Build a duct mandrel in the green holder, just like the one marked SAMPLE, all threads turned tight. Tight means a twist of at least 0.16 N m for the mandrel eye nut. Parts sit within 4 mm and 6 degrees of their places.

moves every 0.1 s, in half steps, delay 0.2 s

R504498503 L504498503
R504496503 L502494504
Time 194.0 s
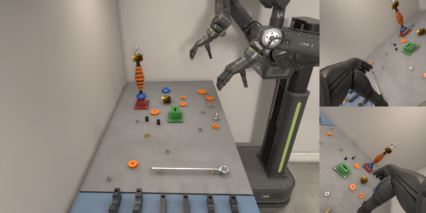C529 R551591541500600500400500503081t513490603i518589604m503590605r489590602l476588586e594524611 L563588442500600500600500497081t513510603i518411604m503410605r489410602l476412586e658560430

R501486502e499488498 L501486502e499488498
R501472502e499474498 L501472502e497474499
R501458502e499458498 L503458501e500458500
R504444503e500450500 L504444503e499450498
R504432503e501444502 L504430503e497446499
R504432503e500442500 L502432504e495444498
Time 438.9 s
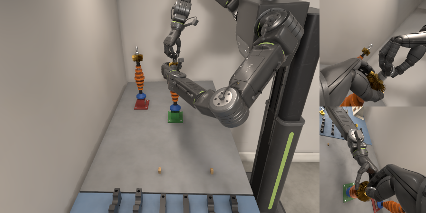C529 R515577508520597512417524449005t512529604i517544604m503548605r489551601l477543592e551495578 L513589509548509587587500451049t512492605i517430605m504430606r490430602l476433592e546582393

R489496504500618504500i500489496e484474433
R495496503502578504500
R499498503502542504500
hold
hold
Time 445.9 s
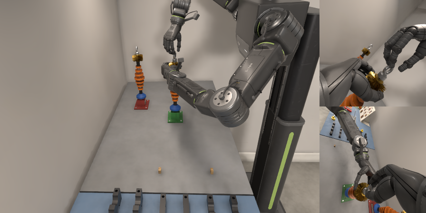C529 R515571508514598517439522424018t512524604i517554606m503555606r489554602l476556592e551500583 L513589509548509587587500452049t512492604i518430606m504430605r490430602l476433592e546582393

R509500513496340497500e456578494
R507502512496340497500e452558474
R505510513498340496500e455516452
R502520512498344496500e460476431
R500528509498368496500e470458428
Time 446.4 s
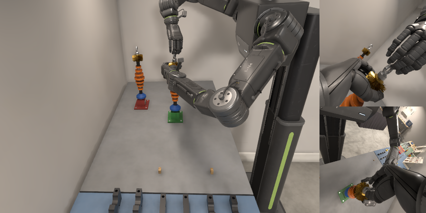C529 R516571511493598521529522407017t512524604i517554606m503554605r489554602l476556592e545515587 L513589509548509587588500452049t512492604i518430606m504430605r490430602l476433592e546582393

R498530505499398498500e476460436
R500522504500436500500e485474456
Re491486475
R502504504
hold
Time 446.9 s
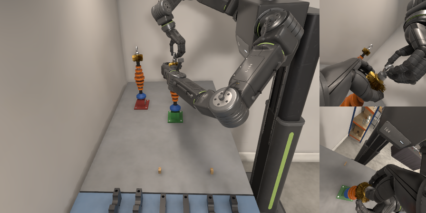C529 R515577512481598508590520463017t512524604i517554606m503554605r489554602l476556592e539510575 L513589509548508587587500452049t512492604i518430606m504430605r490430602l476433592e546582393

hold
hold
R504500498500522500500t500502500i500496500m500498500r500498500l500497500
R504500495500550500500t500505500i500494500m500496500r500496500l500495500e512494514
R505500493500590500500i500494499m500496500r500496500l500495500
R508498489500622500500t500504500i500494499m500496500r500495500l501495500
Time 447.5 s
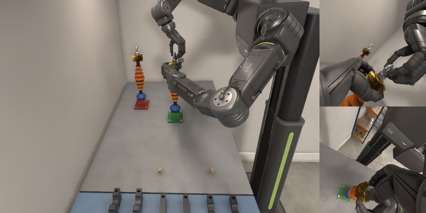C529 R515577512481598507591521465017t512524604i517554606m503554605r489554602l476556592e539509574 L513589509548509587587500452049t512492604i518430606m504430605r490430602l476433592e547582394

R507498487500644500500t500499500i500495500m500496500r500495500l501495500e538490548
R504498486498654501500m500496500r501500500l500495500e543476540
R499498487498658501500i500496500l500495500e541468530
R497498486496658502500t502511497i500498498m500500499r501498499e536470519
R494498485496658502500t503519494i500495497m500498498e529454495
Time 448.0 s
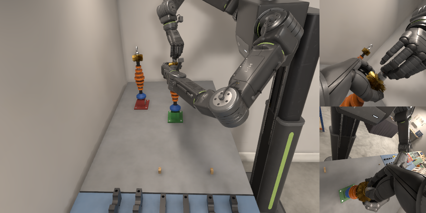C529 R516577511492597521537522410009t512525605i517545606m503548605r489550603l477547592e545506581 L513589509548509587587500452049t512492604i518430606m504430605r490430602l476433592e546582393

R492498486496658502500t503523492i500493496m500495498e526430465
R492498489496658502500t503519493i499491496m500494498r500497499e511444458
R489498492496658502500t502517494i499490496r500497499e494470460
R486496496497660504500i499489495m501494497r500497499l500499500e482480451 Lm499506499
R485496501498658505500t504516494e478474435
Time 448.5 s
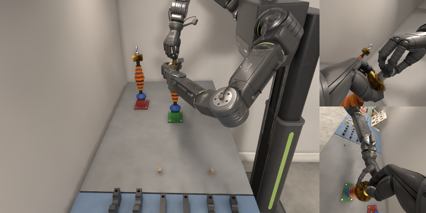C529 R515577508515597517437523426003t511531604i518545605m503548605r490549602l477544592e551496579 L513589509548509587587500451049t512492604i518430606m504430605r490431602l476433592e546582393

R486496503501640506500e480470426
R490496503501616506500e484474429
R494496501502578504500
hold
hold
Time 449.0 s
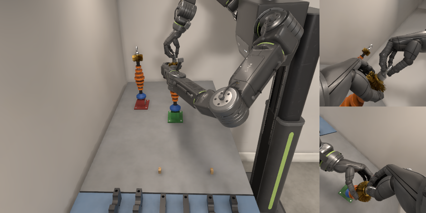C529 R513578508521598496403522514002t511531604i519544605m504547605r490549602l477543592e548491568 L513589509548509587587500452049t512492604i518430606m503430605r490431602l476433592e547582393

R501496502501506502500t506516494
hold
hold
hold
Rt504513496i498492497m500497499r500499500
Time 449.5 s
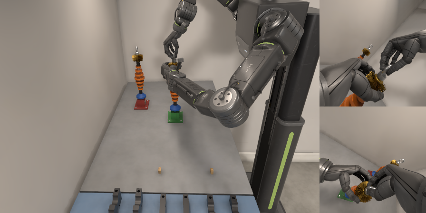C529 R512577508519598493407521532002t511531604i519544605m504547604r490548602l477543592e547490565 L513589508548509587588500452049t512492604i517430606m503430605r490431602l476433592e547582393

R502496499502498499500t501504499i499497499m500499500
R502496499502494499500t500499500i501500500m500501500r500501500l500501500
R502492499502484499500t500499500i501501500m500502500r500502500l500502500
R504484498500464500500t501499500i501502500m500503500r500503500l500503500
R508476498500440500500t501498500i500503500m500503500r500503500l500503500
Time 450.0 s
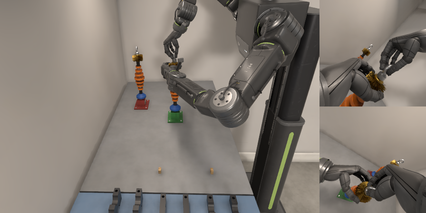C529 R512577508520598494407521530005t510529604i519545605m504547604r490548602l477544592e547490564 L513589508548509587587500452049t512492604i517430606m503430605r490431602l476433592e547582393

R511472496500404500500t501496500i500506500m500505500r500504500l500505500e521518564
R516470496500374500500t501496500i499506500l500507500e523532579
R518478499500354500500t501498500i499505500m500503501r500503500l500506500e518552586
R517486502498346501500m500502501l500506500e507570583
R515492506498342501500l500504500e495584574
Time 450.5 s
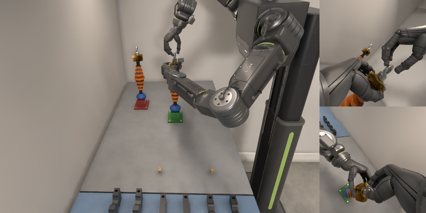C529 R514573507521598506405521476015t512524604i519552605m504553604r490553602l477551592e550492573 L513589509548509587587500452049t512492604i517430606m503430605r490431602l476433592e546582393

R514496508497340499500e483592557
R512498509497340499500e472592536
R511500512497338499500e465586515
R509500513496338497500e458574494
R506502515496338497500e454556475
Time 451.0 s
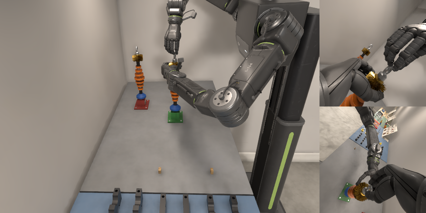C529 R516571509504597522478522405017t512524604i518553605m504555606r490555602l477556592e549507587 L513589509548509587587500452049t512492604i517430606m503430605r489431602l476433592e546582393

R503510514498338496500m499499499e455516452
R500522512498342496500e460476431
R499528507498366496500e469456426
R498530505499398498500e476460436
R500522504499438498500e485474456
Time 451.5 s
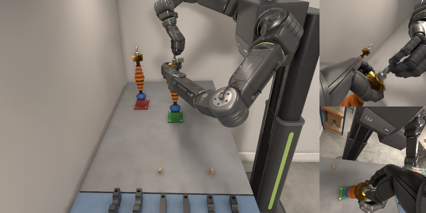C529 R515574512483598513575521438017t512524604i518553605m503554605r490555602l477556592e542515582 L513589509548509587587500452049t512492604i517430606m503430605r489431602l476433592e546582393

R502512504502468499500
Lt499478496i500512498m501506499
hold
hold
hold
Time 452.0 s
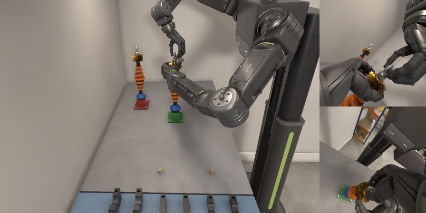C529 R515577512481598506593520468017t512524604i518553605m503554605r490555602l477556592e539509574 L513589509548509587587500452049t512492604i518430605m503430605r490431602l476433592e546582393

R504500498500524500500t500503500i500498500m501498500r500498500l500497500
R505500497501552502500t500505500i500496500m501496500r500496500l500495500
R508500493501590502500r500496500l500495500e525486529
R508498489501622502500t500501500i500496500m500496500r500495500l500495500e532488542
R507498487498644501500t501500500i500496501m500496501r501500500l500495500e539484547
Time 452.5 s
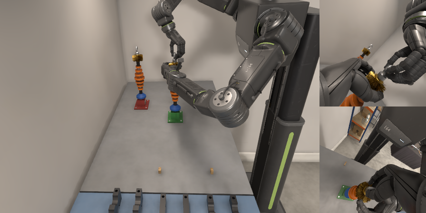C529 R515577512482598510586521454012t512527605i518551605m504551605r489552602l477552592e539509575 L513589509548509587587500451049t512492604i518431605m504430605r490431602l476433592e546582393

R503498485498656501500i500496500m500496500r500500499l500495500e543476540
R499498485498660501500i500494500m500495500l500495500e542466527
R497498486498660501500t501508498i499497499m500499499r500499500e536470519
R494498485496660502500t502516495i499495497m500497498r500499500e529452495
R492498489496660502500t503521493i499493496m500495497r500498500e526430465 Lt501478497
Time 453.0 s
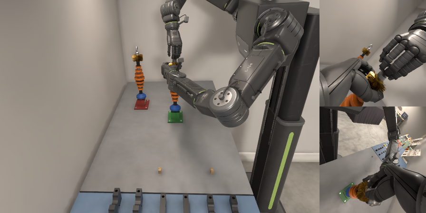C529 R516577510498597523508523403010t512524605i518545606m504548606r489552602l476545592e547504582 L513589509548509587587500452049t512492604i518430605m504430605r490430602l476433592e546582394

R490498490496660502500t503520493i499492496m500493497r500497499e513442457
R489498492497660504500t502517494i499491496e494470460
R486498496498662505500t502517494i499490496m500492497l500499500e484480450
R484498500499658507500e479474432
R486496503501642506500e482470425
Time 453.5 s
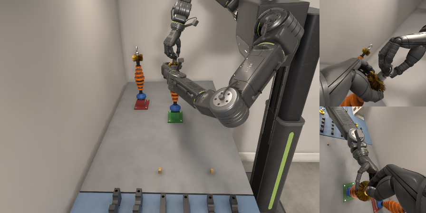C529 R515578508520597512417524450004t512529604i517544605m503548605r489550602l477544592e551495577 L513589509548509587587500451049t512492604i518430605m504430605r490430602l476433592e546582394

R489496504501618506500e485474431
R495498503502578504500
hold
R501498502t502516494i501489495m501495497
hold
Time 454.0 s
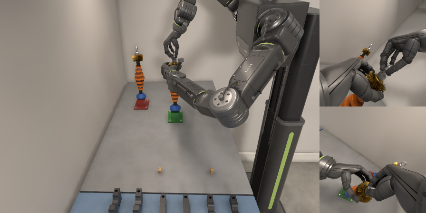C529 R512578508521598495406522525003t512530604i516545605m503546605r490549601l476543592e548490566 L513589509548509587587500452049t512492604i518430605m504430605r490430602l476433592e546582393

hold
Rt501518493i498490496l500499500
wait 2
Rt502509497i500495498m500498499
R502498504499500503500t501500500i501499500m500500501l500501500
R504496503499496503500t501499500i501501500m500501500r500501500l500502500
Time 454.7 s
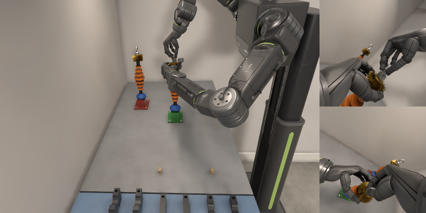C529 R512577507520598494407521531002t510530604i517544605m504545604r490549601l476542592e547490564 L513589509548509587587500452049t512492604i518430605m504430605r490430602l476433592e546582394

R503494501498486501500t500499500i501502500m500502500r500502500l500503500
R506486499500466500500t500499500m500503500r500503500l500503500
R507478496500440500500t500498500i500502500m500504500r500504500l500503500
R511470496500406500500t501495500i500507500m500506501r500504500l500506500e521516564
R514470497499374498500t501497500i500508500r500502501l500508500e523530579
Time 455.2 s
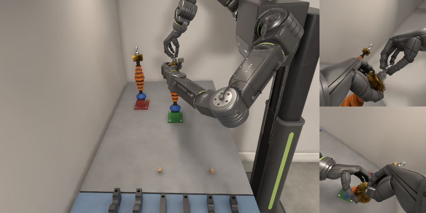C529 R512577508520598495405521525007t511527604i519546605m503547604r490551601l476545592e548490566 L513589509548509587587500452049t512492604i518430605m504430605r490430602l476433592e546582393

R518476499500354500500t501499500i499507500m500504501l500507500
R517486502498344501500i499503500m500502500l500506500
R515492506498342501500i499500500
R513498507497340499500t501500500
R512498509497340499500e472592536
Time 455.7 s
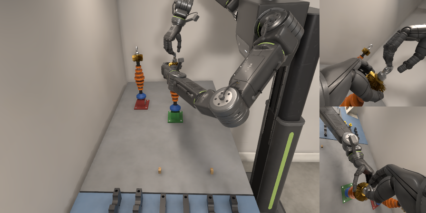C529 R515572508517598514424522439017t512524604i518555605m503554605r490554602l476555592e552496580 L513589509548509587587500452049t512492604i518430605m504430605r490430602l476433592e546582393

R511500512496340497500e465584515
R509500513496338497500e458574494
R508502514496338497500e454556475
R505510513496338497500m500498500e456512449
R501520511498342496500e462472430
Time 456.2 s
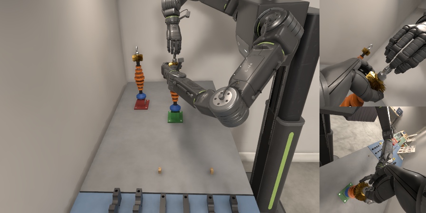C529 R516572510495597522521522405018t513524604i518554605m503555605r490554602l476556592e546513587 L513589509548509587587500452049t512492604i518430605m504430605r490430602l476433592e546582394

R498528508498366496500e469458426
R498530505499398498500m500501500e475462434
R500522504499438498500m500501500e485474456
R502512504502468499500e491486475
hold
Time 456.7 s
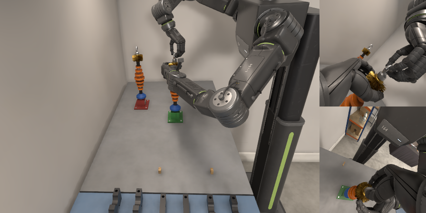C529 R515576512481598508589520460017t513524604i518554605m503554605r490554602l476556592e540511576 L513589509548509587587500452049t512492604i518430605m504430605r490430602l476433592e546582393

hold
hold
hold
R504498498498524501500t500502500i500497500m500497500r500497500l500497500
R505500497499550503500t500505500i500495500m500495500r500495500l500494500e514492517
R508500493499590503500i500495500m500495500r500495500
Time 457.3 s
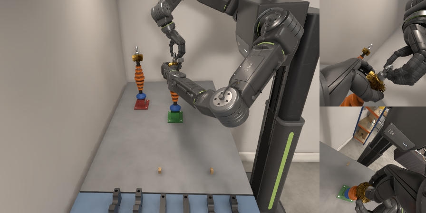C529 R515577512481598507593520468017t513524604i518554605m503554605r490554602l476556592e539509573 L513589509548509587587500452049t512492604i518430605m504430605r490430602l476433592e547582394

R508500489501622502500t500504500i500495500m500495500r500495500l501494500e534486541
R507498487500646500500t500499500i500495500m500495500r500499500l501494500e538492548
R503498485498656501500i500495500m500500499l500494500
R499498485498660501500t500503500i500495500m500499500r500498499e542464527
R497498486498660501500t501511497i500497498m500498499l500497500e535468517
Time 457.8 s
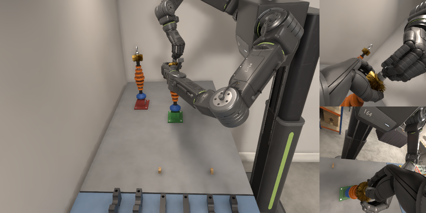C529 R516578511487597518557522421009t512526605i518547606m503548606r489550603l477548592e543507579 L513589509548509587587500451049t512492604i518430605m504430605r490430602l476433592e546582393

R494498485496660502500t502519494i500494496m500495498r501496499e524472507
R493498488496660502500t503522491i499493495m500493497r501495498e515472494
R490498490495660503500t502520492i499492496e501476481
R487496493497660504500t502518493i499490496m501493497e491472462
R484496495498660505500t502516494i499488495m501493497r500498499e483466441
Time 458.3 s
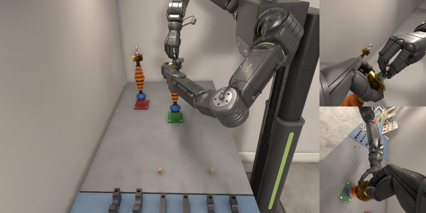C529 R516578509511597521455523414004t513529604i518545605m503548605r490549602l477543592e550501582 L513589509548509587587500451049t512492604i518430605m504430605r490430602l476433592e546582394

R484496500500658504500e481460424
R487496501501642506500e481464424
R490496503501618506500e483472432
R495498503502578504500e489482451
R497498504502542504500
